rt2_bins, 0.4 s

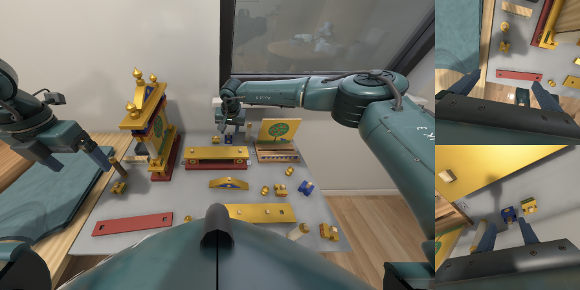R 591 -52 85, 24 -4 -97, 16 99 0, 47. L 319 329 206, 0 0 -100, 0 -100 0, 110. Base. Head 0 46. Camera 110 0 492, 70 0 -72, 0 -100 0

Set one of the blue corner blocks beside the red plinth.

0 134 127 124 128 125 149 146 128 128 128 128 128 128 0 128 128 128 128 128
